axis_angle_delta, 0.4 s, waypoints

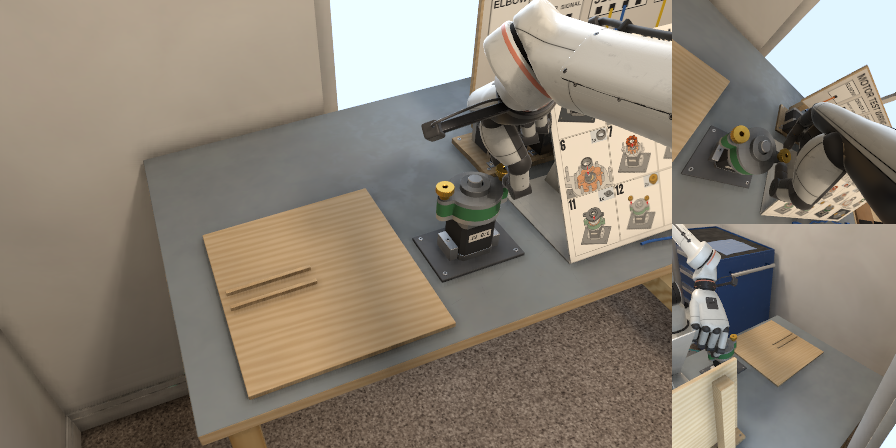R 545 -205 122, -12 -24 -96, 90 -45 0, 15, tips 24 41 154, 24 91 157, 9 64 91, -14 59 81, -31 59 74. Camera 107 315 635, 65 -35 -67, -53 -85 -7

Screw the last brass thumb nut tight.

position: 0.3 -0.1 0.0; rotation: 0.01 -0.02 1.00 22.7; gripper: 1.4; thumb: 0.1 0.1 0.0; index: 0.0 0.1 0.0; middle: -0.1 -0.1 1.3; ring: 0.0 -0.1 0.6; little: 0.1 -0.4 0.7
